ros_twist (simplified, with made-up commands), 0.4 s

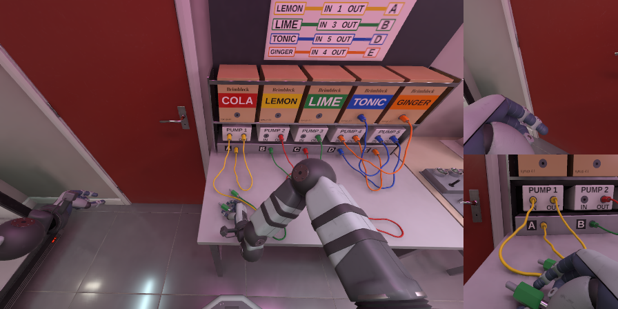R 464 24 13, 47 66 -58, 87 -45 20, 15, tips 15 20 104, 13 60 105, 6 36 62, -9 34 56. L 402 411 188, 53 -37 -77, -57 -82 0, 16, tips 13 -19 104, 13 -60 105, 6 -36 63, -8 -34 55. Base. Head 0 45. Camera 134 3 647, 71 0 -71, 0 -100 0

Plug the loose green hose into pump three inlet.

right_twist: {linear: {x: -0.002, y: -0.003, z: 0.000}, angular: {x: 0.00, y: 0.00, z: 0.00}}
right_gripper: {position: 0.018}
right_thumb: {thumb_x: -0.003, thumb_y: -0.001, thumb_z: 0.000}
right_index: {index_x: 0.000, index_y: 0.000, index_z: 0.000}
right_middle: {middle_x: 0.000, middle_y: 0.000, middle_z: 0.000}
right_ring: {ring_x: 0.000, ring_y: 0.000, ring_z: 0.000}
left_twist: {linear: {x: 0.000, y: 0.000, z: 0.000}, angular: {x: 0.00, y: 0.00, z: 0.00}}
left_gripper: {position: 0.016}
left_thumb: {thumb_x: 0.000, thumb_y: 0.000, thumb_z: 0.000}
left_index: {index_x: 0.000, index_y: 0.000, index_z: 0.000}
left_middle: {middle_x: 0.000, middle_y: 0.000, middle_z: 0.000}
left_ring: {ring_x: 0.000, ring_y: 0.000, ring_z: 0.000}
cmd_vel: {linear: {x: 0.000, y: 0.000}, angular: {z: 0.000}}
head: {pan: 0.00, tilt: 0.00}
